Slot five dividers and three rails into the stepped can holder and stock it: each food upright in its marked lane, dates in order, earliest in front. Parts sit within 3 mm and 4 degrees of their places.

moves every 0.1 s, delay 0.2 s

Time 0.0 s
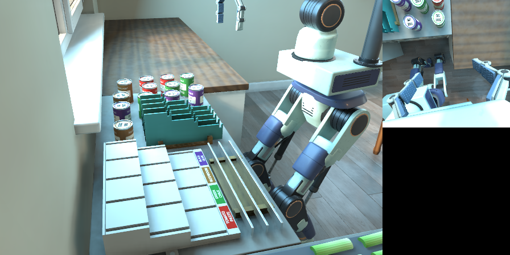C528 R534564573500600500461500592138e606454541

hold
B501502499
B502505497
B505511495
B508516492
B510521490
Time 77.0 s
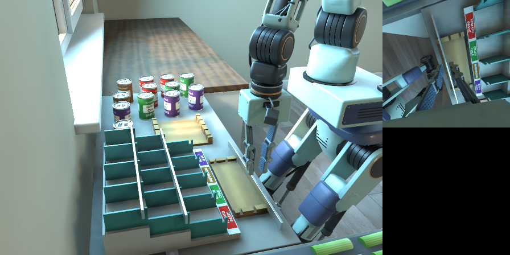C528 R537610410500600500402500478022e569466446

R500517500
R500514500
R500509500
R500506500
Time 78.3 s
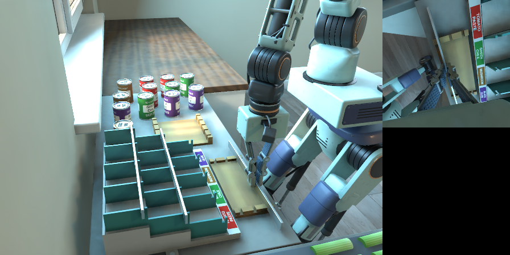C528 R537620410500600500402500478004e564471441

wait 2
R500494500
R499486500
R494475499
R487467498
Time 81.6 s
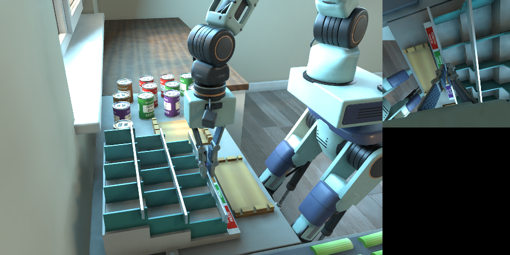C528 R507608403500600500402500478004e555475443

R500504500
R500505500
R500504500
R500504500
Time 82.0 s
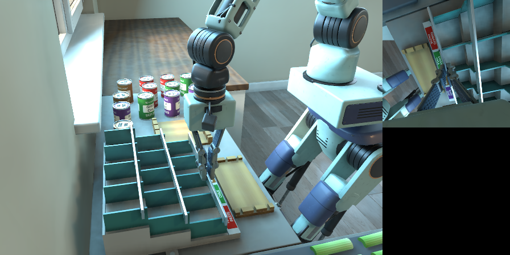C528 R507610403500600500402500478004e555476442

R500504500
R500505500
R500500500
hold
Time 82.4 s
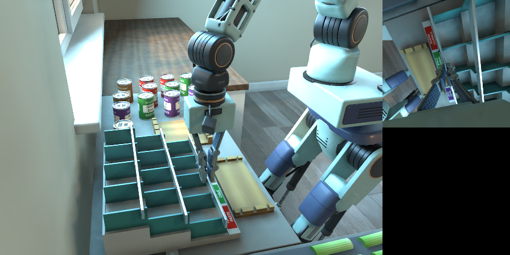C528 R507611403500600500402500478004e554477441

hold
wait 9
R500500500500500500516
hold
hold
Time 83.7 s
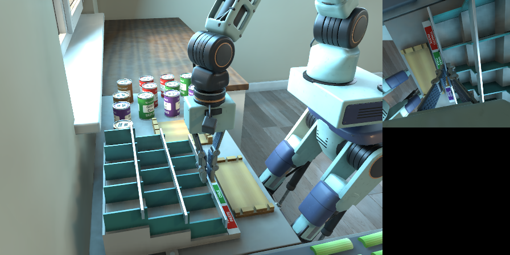C528 R507611403500600500402500478004e554477442

hold
hold
hold
hold
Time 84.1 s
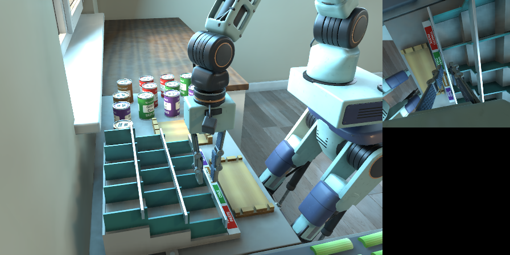C528 R507611403500600500402500478022e554477442

hold
R499494501
R499487502
R498477507
R496472514500501500500
R491475525500505500500
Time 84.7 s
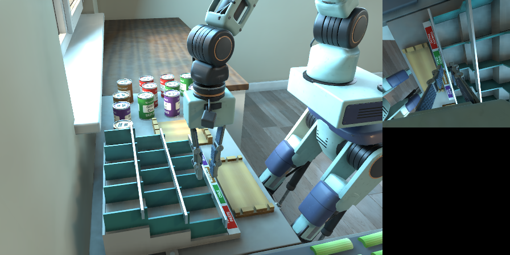C528 R507605404500600500402500478022e556474444

R488482535500511500500
R484489545500520500500
R481492553500527500500
R481494556500530499500
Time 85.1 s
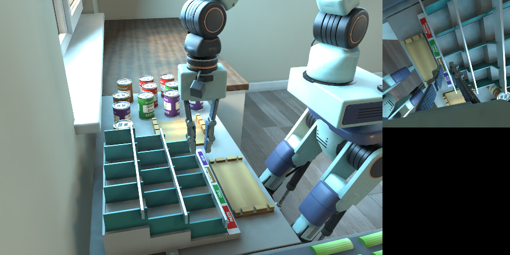C528 R501597419499600500400499496022e559468453

R480494558501531499500
R480494557501531499500
R479494556501530500500
R480494556501530500500e494501510
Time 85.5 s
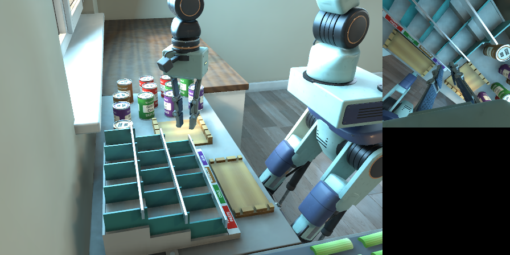C528 R492594443500600500409500540022e558467461

R480494556500531500500e491503509
R479494556500531500500
R479494557501531500500
R480493557501530500500
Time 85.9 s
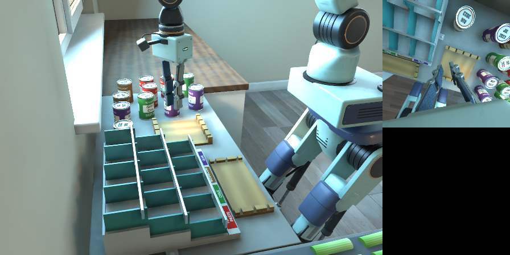C528 R484591465500600500432500573022e555467464

R480493557500530500500
R480494556500530500500
R480494556501531500500
R480494556501531500500
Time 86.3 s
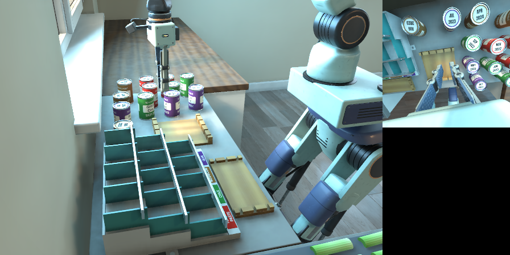C528 R474588493501600499477501597022e546472472

R480494556500530501500
R481495553500527501500
R484497547501523500500
R487504536501515500500e482519513
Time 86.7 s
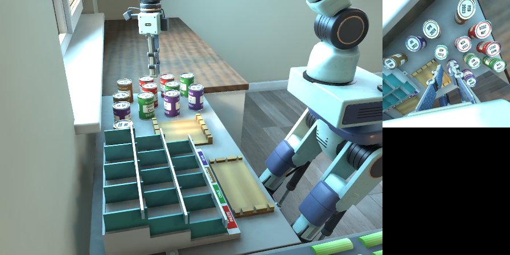C528 R465585517500600499522501597022e537479480

R490512528501508501500e485518511
R493518518500504501500e488515509
R496520511
R498517504
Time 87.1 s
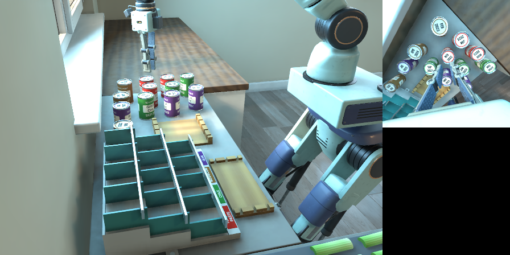C528 R461589529500600500537500593022e531486484

R499511501
R500505500
hold
hold
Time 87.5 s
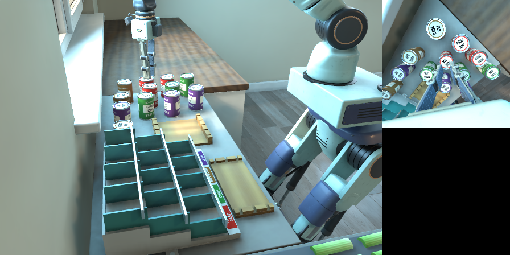C528 R460595531500600500538500593022e528490486

hold
hold
R499506501500500500540
R498512501500500500540
R498514501500500500540
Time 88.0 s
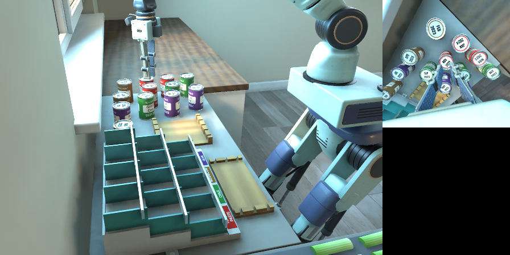C528 R460596531500600500537500593022e527490486

R499514500500500500540
R500517500500500500531
R500520500
R500516500
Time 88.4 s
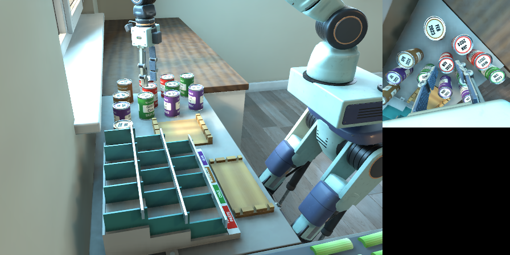C528 R460602531500600500538500593061e526493487

R500510500
R500504500
hold
hold
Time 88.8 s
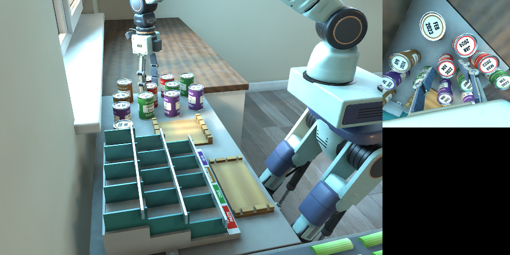C528 R460608531500600500538500593072e524496488

hold
R500500500500500500468
hold
hold
hold
